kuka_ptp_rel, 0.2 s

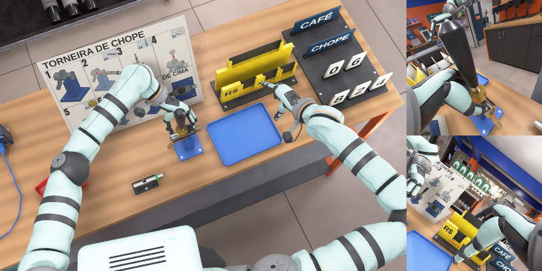R joints 52 89 -53 110 93 -26 25, 530 -295 1080, 26 32 -91, 88 32 36, 61, tips 13 -10 103, 13 89 104, 6 37 63. L joints 75 14 -49 45 136 -102 -10, 492 -48 990, -47 -3 -88, -4 100 -2, 39, tips 13 -13 105, 17 -66 105, 3 -62 105. Torso joints 303. Base. Camera 18 -85 2197, 35 -2 -94, -5 -100 0

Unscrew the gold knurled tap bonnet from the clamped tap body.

R: PTP_REL {A1 0.15, A2 -0.01, A3 -0.02, A4 0.21, A5 -0.54, A6 -0.17, A7 0.67}
L: PTP_REL {A1 -0.98, A2 1.32, A3 0.01, A4 2.80, A5 -0.98, A6 2.04, A7 1.77}
L: GRIP(31.8)
L: SET_thumb({thumb_x 0.0, thumb_y -7.4, thumb_z -1.0})
L: SET_index({index_x 0.1, index_y 4.8, index_z 0.0})
L: SET_middle({middle_x -0.3, middle_y -7.3, middle_z -0.5})
